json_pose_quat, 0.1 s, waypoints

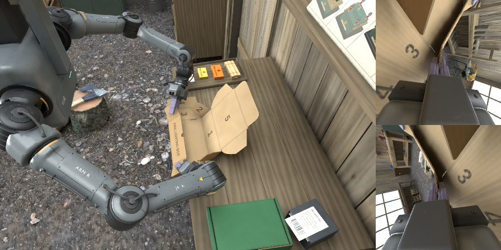R 429 -143 36, -39 72 -57, 53 -33 -78, 6. L 428 161 37, -38 -72 -57, -52 -34 78, 6. Base. Camera 434 -738 989, 4 65 -76, 99 -12 -5
{"right": {"position": [0.429, -0.143, 0.036], "rotation": [0.462, -0.815, -0.347, 0.042], "gripper": 0.006}, "left": {"position": [0.428, 0.161, 0.037], "rotation": [0.460, 0.818, -0.343, -0.042], "gripper": 0.006}, "base": [0.000, 0.000, 0.000]}

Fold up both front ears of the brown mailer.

{"right": {"position": [0.424, -0.143, 0.034], "rotation": [0.457, -0.803, -0.382, 0.015], "gripper": 0.000}, "left": {"position": [0.422, 0.162, 0.037], "rotation": [0.453, 0.805, -0.383, -0.018], "gripper": 0.000}}
